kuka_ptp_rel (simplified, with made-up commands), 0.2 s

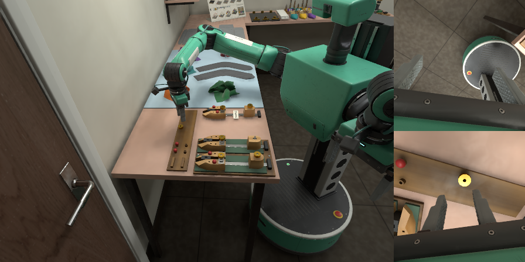R joints 113 40 -108 94 -73 86 51, 618 -220 905, -1 1 -100, -2 -100 -1, 41. L joints 149 74 -114 117 119 -112 46, 398 399 1059, 0 0 -100, 0 -100 0, 110. Torso joints 455. Base. Camera 828 599 1492, -25 -74 -63, -93 37 -7

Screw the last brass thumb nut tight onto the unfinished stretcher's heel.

R: PTP_REL {A1 -1.68, A2 0.70, A3 -0.56, A4 -0.06, A5 -1.84, A6 -1.45, A7 -2.46}
